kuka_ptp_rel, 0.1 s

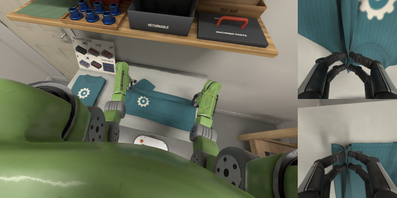R joints 9 0 41 56 140 119 -49, 519 -268 57, 0 0 -100, -100 0 0, 1, tips 18 -10 144, 18 7 143, -18 8 144, -18 -8 143. L joints 16 3 39 54 40 -117 23, 520 326 58, 0 0 -100, -100 0 0, 1, tips 18 11 144, 18 -7 143, -18 -9 144, -18 9 144. Torso joints 799. Base. Camera 94 17 825, 43 12 -90, 27 -96 0

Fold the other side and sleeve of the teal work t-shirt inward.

R: PTP_REL {A1 0.09, A2 -1.67, A3 1.75, A4 1.18, A5 -1.09, A6 1.86, A7 -1.16}
R: GRIP(0.0)
L: PTP_REL {A1 0.20, A2 -1.78, A3 1.71, A4 1.34, A5 0.89, A6 -1.50, A7 0.68}
L: GRIP(0.0)
